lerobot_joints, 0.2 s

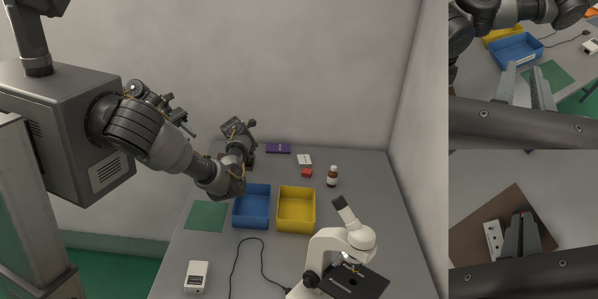R joints 38 12 -27 72 -33 -67 -122, 707 -196 39, 56 -1 -83, -2 -100 0, 3. L joints 49 15 -48 90 -64 10 -148, 479 -85 207, -18 -93 -33, -95 25 -17, 20. Torso joints 804. Camera -443 -809 839, 73 46 -51, 52 -85 -2
{"right_j1.pos": 38.1, "right_j2.pos": 12.2, "right_j3.pos": -27.0, "right_j4.pos": 72.3, "right_j5.pos": -33.2, "right_j6.pos": -67.4, "right_j7.pos": -121.5, "right_grip.pos": 3, "left_j1.pos": 48.9, "left_j2.pos": 15.1, "left_j3.pos": -48.1, "left_j4.pos": 90.0, "left_j5.pos": -63.7, "left_j6.pos": 9.7, "left_j7.pos": -147.7, "left_grip.pos": 18, "t1.pos": 804.2}

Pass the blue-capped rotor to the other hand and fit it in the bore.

{"right_j1.pos": 43.6, "right_j2.pos": 6.6, "right_j3.pos": -17.2, "right_j4.pos": 60.3, "right_j5.pos": -43.0, "right_j6.pos": -73.7, "right_j7.pos": -122.8, "right_grip.pos": 0, "left_j1.pos": 49.0, "left_j2.pos": 15.0, "left_j3.pos": -48.2, "left_j4.pos": 89.7, "left_j5.pos": -63.7, "left_j6.pos": 9.8, "left_j7.pos": -147.8, "left_grip.pos": 18, "t1.pos": 804.0}
